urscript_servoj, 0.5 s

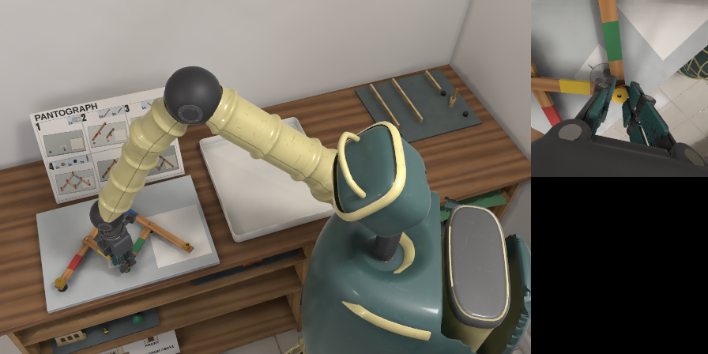R joints 134 -5 7 106 -3 -27 136, 720 -125 69, 0 0 -100, -82 57 -1, 22. Torso joints 590. Base. Camera 193 640 1497, 10 -62 -78, -99 -17 1
servoj([2.3341, -0.0909, 0.1170, 1.8494, -0.0562, -0.4780, 2.3776])
rq_move(204)
set_torso([0.590])
set_base([0.000, 0.000, 0.0000])

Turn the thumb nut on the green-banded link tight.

servoj([2.3338, -0.0921, 0.1160, 1.8488, -0.0473, -0.4765, 2.3870])
rq_move(181)
set_base([0.000, 0.000, 0.0006])
